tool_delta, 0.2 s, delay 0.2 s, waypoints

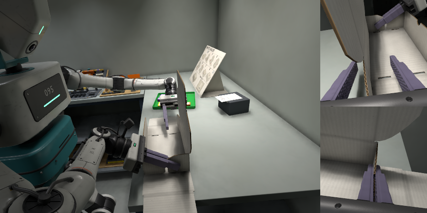R 9 432 470, 87 49 2, 2 0 -100, 3. L 33 418 698, 3 44 -90, -100 1 -3, 74. Base. Camera 467, -4 42 91, 100 10 0

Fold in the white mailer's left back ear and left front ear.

R499500500500500500498 L487529472498481501554 B500500500
